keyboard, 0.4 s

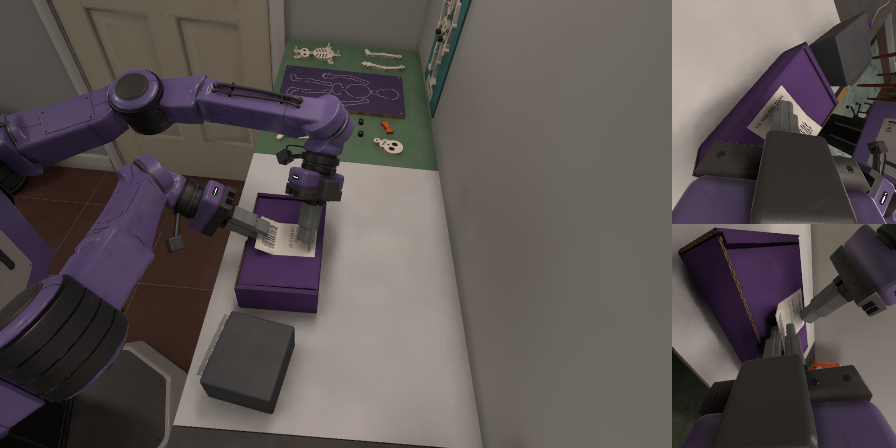R -97 578 451, 87 50 -4, 50 -87 -2, 9. L -11 574 439, -14 78 -60, -76 -47 -44, 0. Base. Camera 669, 6 77 63, 100 -8 0

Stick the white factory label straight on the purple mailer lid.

R> a2 r1 L> a31 f12 w2
